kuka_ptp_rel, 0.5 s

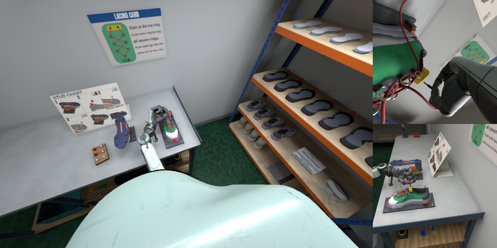R joints -1 8 90 -90 -46 -7, 671 -202 188, 13 -99 10, 99 14 4, 0, tips 22 48 129, 25 63 131, 8 54 77, -13 51 68. Torso joints 712. Base. Camera 94 -35 822, 51 -28 -81, -48 -88 0

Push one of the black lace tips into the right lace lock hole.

PTP_REL {A1 0.10, A2 -0.11, A3 -1.80, A4 -2.27, A5 0.08, A6 2.77}
